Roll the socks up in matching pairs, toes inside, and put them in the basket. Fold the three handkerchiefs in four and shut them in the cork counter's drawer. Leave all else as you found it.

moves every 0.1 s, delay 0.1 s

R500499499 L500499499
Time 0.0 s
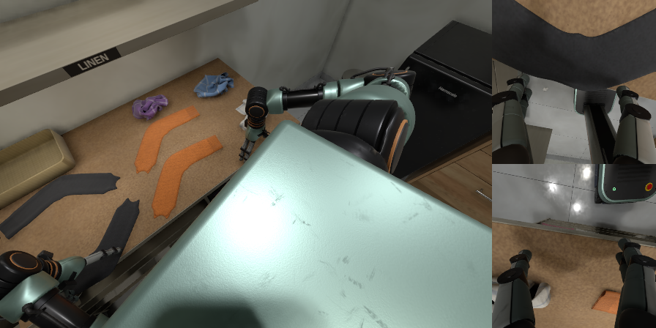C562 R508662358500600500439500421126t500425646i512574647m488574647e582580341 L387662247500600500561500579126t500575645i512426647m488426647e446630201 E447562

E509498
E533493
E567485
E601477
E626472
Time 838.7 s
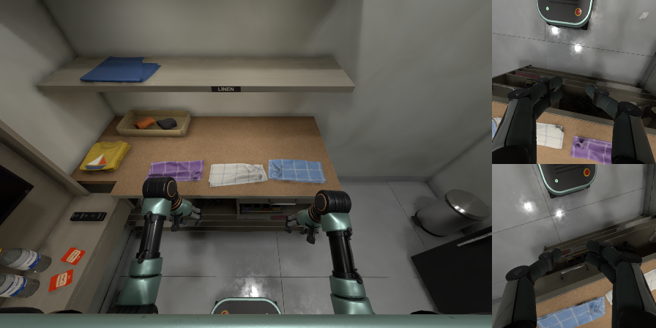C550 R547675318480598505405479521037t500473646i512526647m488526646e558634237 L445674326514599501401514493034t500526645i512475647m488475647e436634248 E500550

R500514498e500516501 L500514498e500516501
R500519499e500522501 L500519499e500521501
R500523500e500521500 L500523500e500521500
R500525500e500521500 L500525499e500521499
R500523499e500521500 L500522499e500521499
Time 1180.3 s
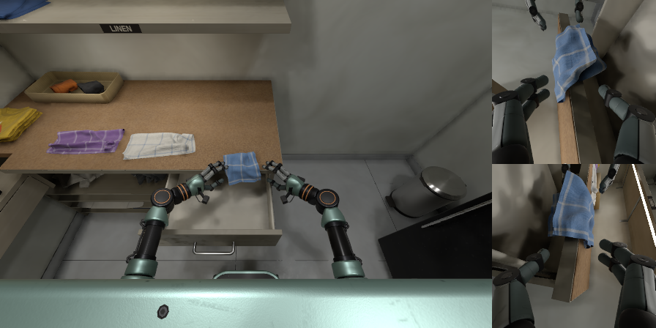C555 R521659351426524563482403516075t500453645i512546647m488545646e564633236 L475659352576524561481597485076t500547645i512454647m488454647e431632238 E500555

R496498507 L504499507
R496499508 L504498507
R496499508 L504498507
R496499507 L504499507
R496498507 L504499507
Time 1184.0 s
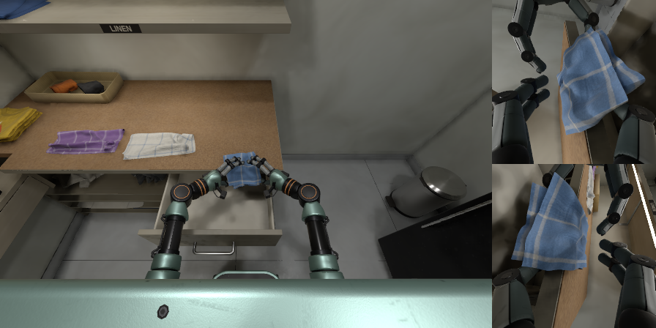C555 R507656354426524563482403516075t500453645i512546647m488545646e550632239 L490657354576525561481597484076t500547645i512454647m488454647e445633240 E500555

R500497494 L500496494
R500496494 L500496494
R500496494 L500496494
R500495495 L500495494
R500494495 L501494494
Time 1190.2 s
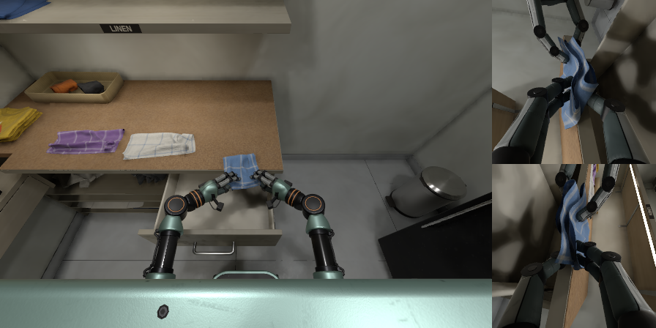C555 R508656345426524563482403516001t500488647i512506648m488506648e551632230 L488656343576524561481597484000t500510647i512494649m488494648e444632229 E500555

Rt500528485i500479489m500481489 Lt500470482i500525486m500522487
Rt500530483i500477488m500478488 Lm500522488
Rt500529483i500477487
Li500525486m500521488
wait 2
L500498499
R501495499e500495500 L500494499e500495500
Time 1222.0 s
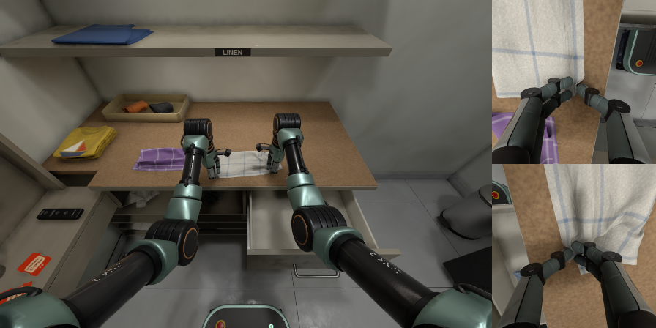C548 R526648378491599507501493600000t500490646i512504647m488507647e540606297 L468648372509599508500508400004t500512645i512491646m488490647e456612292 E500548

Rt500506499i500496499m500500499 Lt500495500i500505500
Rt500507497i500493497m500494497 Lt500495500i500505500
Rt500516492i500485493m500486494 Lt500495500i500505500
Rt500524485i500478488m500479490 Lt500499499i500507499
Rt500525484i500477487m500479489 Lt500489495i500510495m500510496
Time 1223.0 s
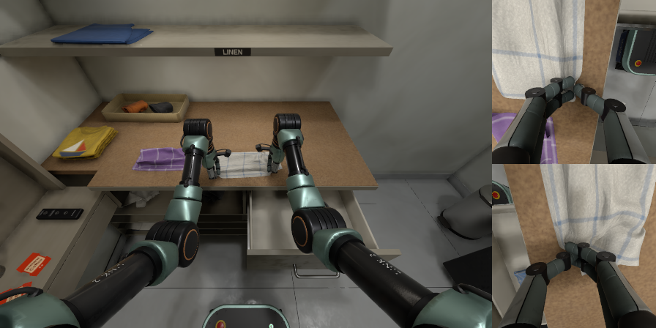C548 R526648378491599507501493600000t500499643i512495644m488499644e540606296 L468648371509599507500507400000t500508645i512493648m488493645e457612291 E500548

R500497499 L500497499
hold
hold
hold
R500497499t500514491i500492495m500489494
R500494498t500498498i500508500m500505499
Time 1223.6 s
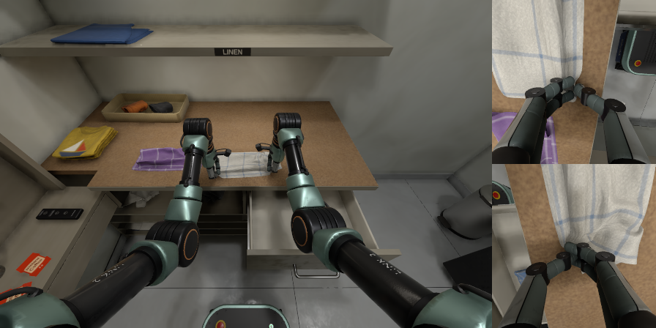C548 R526647377491599507501493600000t500499643i512494643m488499644e540606296 L468647371509599507500507400000t500508645i512493648m488494645e457612291 E500548

R500493499t500480502i500523503m500521502
R500494499t500474503i500529503m500527502
R500494499m500523503
R500494499t500485502i500518502m500513501
R501494499
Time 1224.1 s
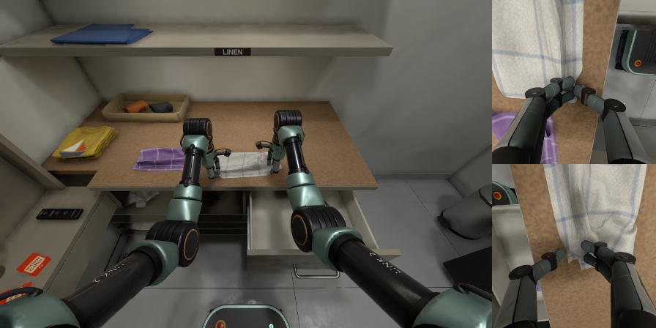C548 R526644377491599507501493600033t500474645i512523646m488525646e539606296 L468647371509599507500507400000t500508645i512493648m488494645e457612291 E500548

R501495500501500501500
R501495500i500502500
R501495500500500501500
R501495501500500501500
R501495501501500501500
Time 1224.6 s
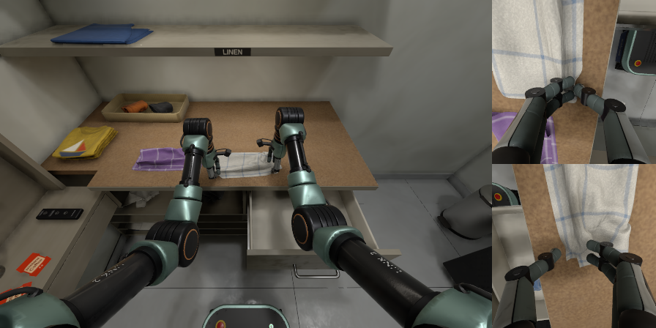C548 R526642378490599507501493600038t500472646i512527647m488527646e540605297 L468647371509599507500507400000t500508645i512493648m488494645e457612291 E500548

R500495501501500502500
R500495500
R501495500
R501495501501500501500
R501495501
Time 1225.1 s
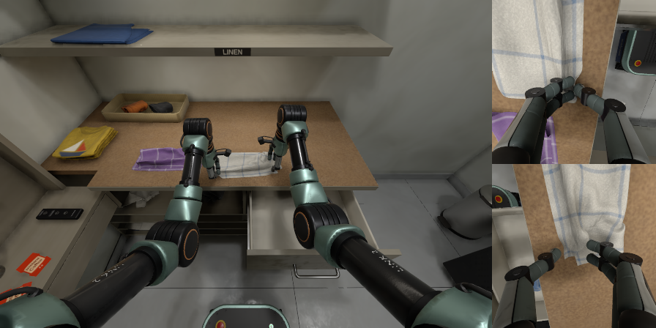C548 R526640379487599509502492600038t500472646i512527647m488527647e541605298 L468647371509599507500507400000t500508645i512493648m488494645e457612291 E500548

R501495500500500501500
R500496499500500501500
R500498499
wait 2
R500501499t500505500i500495500m500495500
R499502500500500499500
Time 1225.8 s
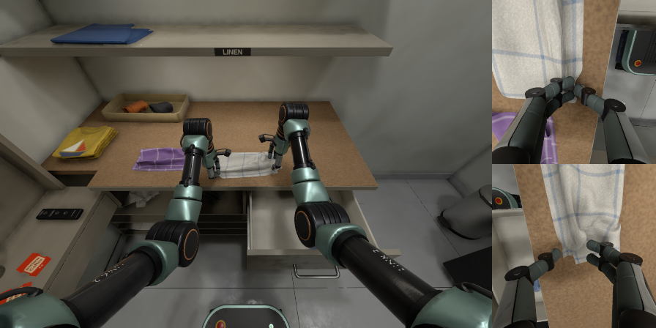C548 R526638379486599509502491600038t500472646i512527647m488527647e542604298 L468647371509599507500507400000t500508645i512493648m488494645e457612291 E500548

R499503500t500505500i500495500m500495500
R498502500500500499500t500503499
R499502499t500508498i500494499m500495499
R499501499500500499500t500502500i500498500m500499500
R499502499t500499501i500501500
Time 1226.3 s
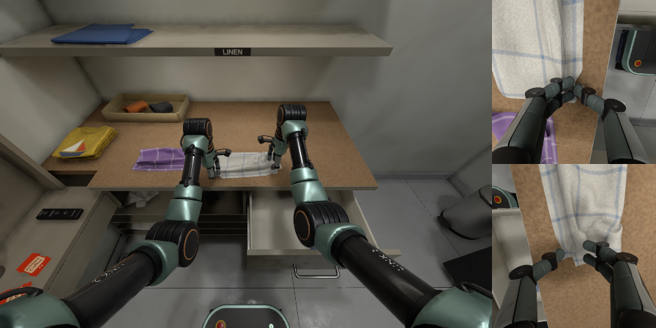C548 R526640380488599509502492600022t500480644i512520646m488520646e541604298 L468647371509599507500507400000t500508645i512493648m488494645e457612291 E500548

R498502500499500499500i500502500
R499502500499500499500
R499502500500500499500
R499502499500500499500
R498502499500500499500
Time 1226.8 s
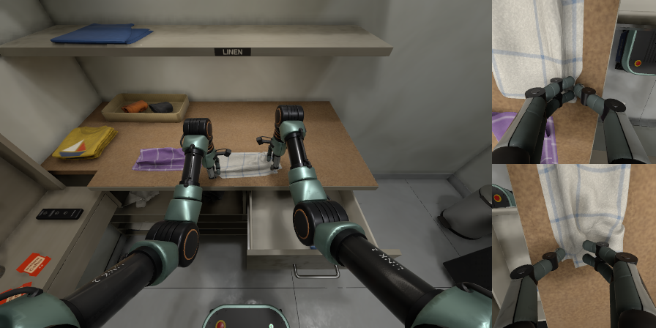C548 R525642380490599508501493600026t500478646i512521646m488520646e540603299 L468647371509599507500507400000t500508645i512493648m488494645e457612291 E500548

R498501500500500499500
R499502500500500499500
R500502500
R500503500
R500503500
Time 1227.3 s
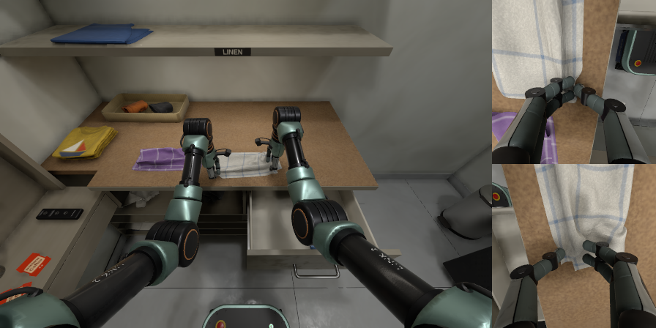C548 R525643380491599507501493600026t500478646i512521646m488520646e540603299 L468647371509599507500507400000t500508645i512493648m488494645e457612291 E500548

R501503499
R501503499
R500503500
R500503500
R500502499
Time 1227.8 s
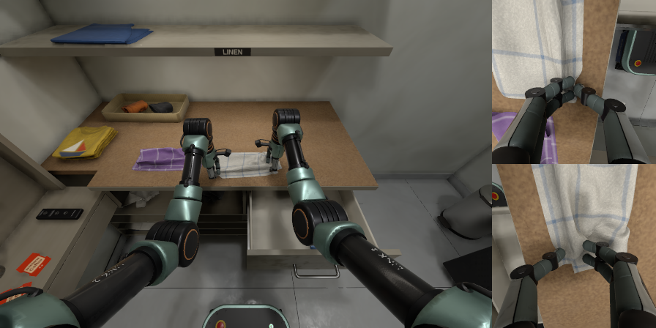C548 R525646381491599507501493600026t500478646i512521646m488520646e540603299 L468647371509599507500507400000t500508645i512493648m488494645e457612291 E500548

R500503499
R500503500
R500503500
R500502500
R500502499
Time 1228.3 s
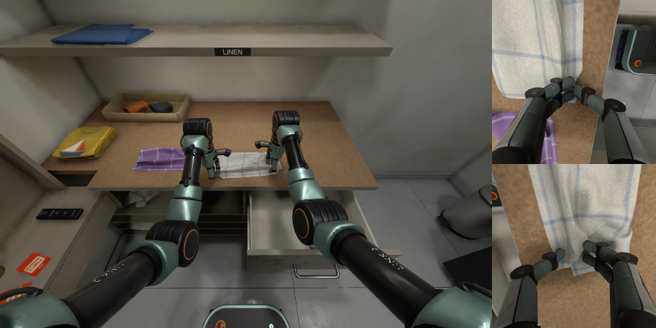C548 R525647382491599507501493600026t500478646i512521646m488520646e540603299 L468647371509599507500507400000t500508645i512493648m488494645e457612291 E500548

hold
hold
R500502498t500505500i500496500m500496500
R500502497
R500502496t500505500i500496500m500495500 L500499499
R500502497t500505500i500496500m500495500
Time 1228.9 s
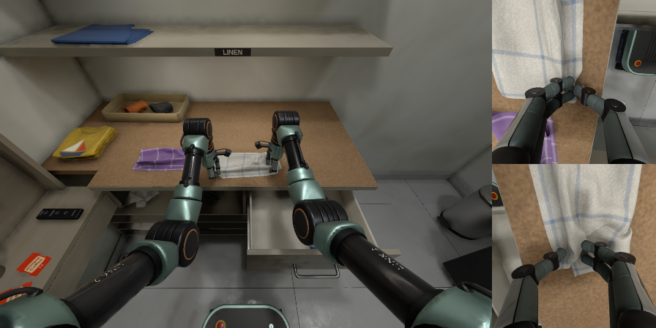C548 R525647381491599507501493600021t500480646i512518646m488517646e540603299 L468647371509599507500507400000t500508645i512493648m488494645e457612291 E500548

R500502497t500505500i500496500m500495500
R500502497t500505500i500496500m500495500
R500502496t500506500i500495500m500495500
Rt500506499i500495500m500495500
R500502497t500506499i500495500m500495500
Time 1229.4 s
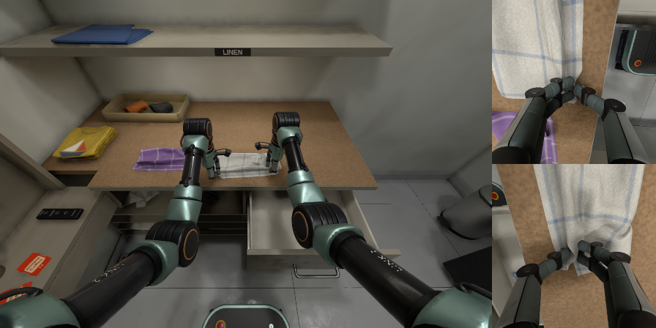C548 R525647380491599507501493600009t500486646i512513647m488511647e540604298 L468647371509599507500507400000t500508645i512493648m488494645e457612291 E500548

R500502497t500506500i500495500m500495500
R500502496i500495500m500494500
R500502496t500506499i500494499m500493499
Rt500507499i500493499m500497499
Rt500502499i500493499
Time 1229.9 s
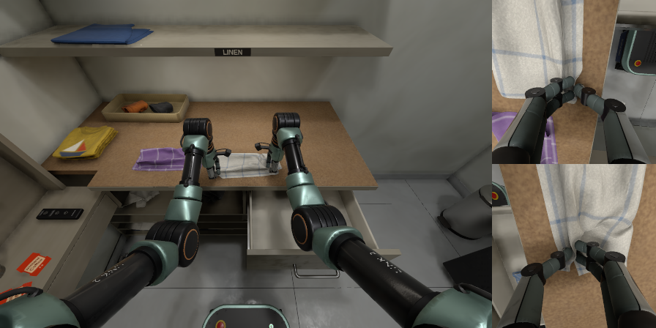C548 R525647379491599508501492600002t500489647i512508647m488509648e540605297 L468647371509599507500507400000t500508645i512493648m488494645e457612291 E500548

Rt500503499i500498499m500496498
Rt500513494i500490495m500488495
Rt500522489i500484492m500481492
Rt500528484i500478489m500476488
R500502498
R500501497
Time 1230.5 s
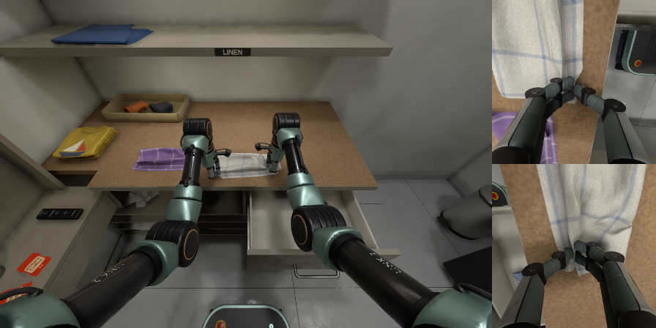C548 R525647379491599508502492600000t500491646i512508647m488507648e540606297 L468647371509599507500507400000t500508645i512493648m488494645e457612291 E500548

R500500497
R500499498
hold
R499499498
R500498498
